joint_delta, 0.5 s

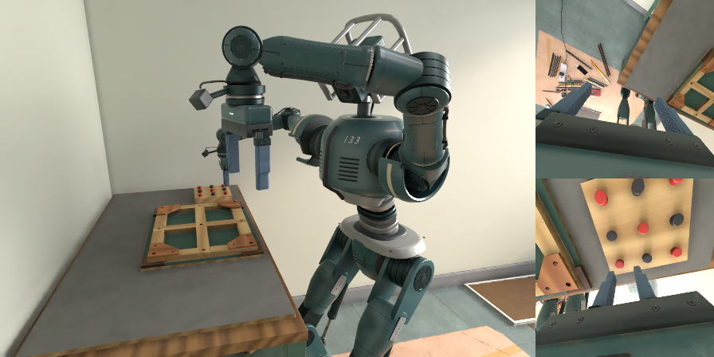R joints 70 113 -82 100 -84 79 2, 237 -606 87, 0 1 -100, -26 -97 -1, 32. L joints 137 29 -124 68 -51 99 -150, 511 234 366, 0 0 -100, 0 -100 0, 110. Torso joints 382. Base. Camera 752 777 529, -44 -85 -28, -88 47 -1

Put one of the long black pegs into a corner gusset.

R514481479401505500417500 L500499500499500501500500 B500500500
